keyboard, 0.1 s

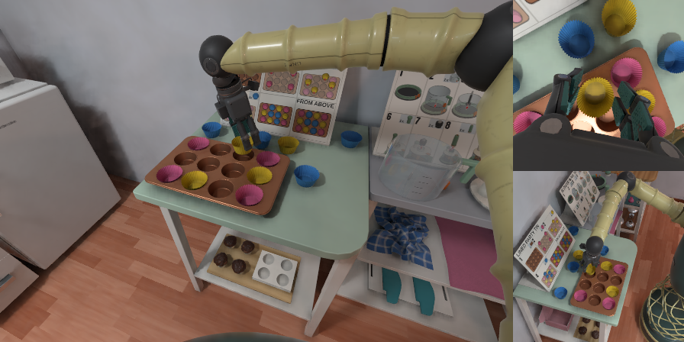R -29 372 578, 23 97 11, 43 0 -90, 61. Head 9 41. Camera 1264, 0 66 75, 100 0 0

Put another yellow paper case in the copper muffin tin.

> f5 x1
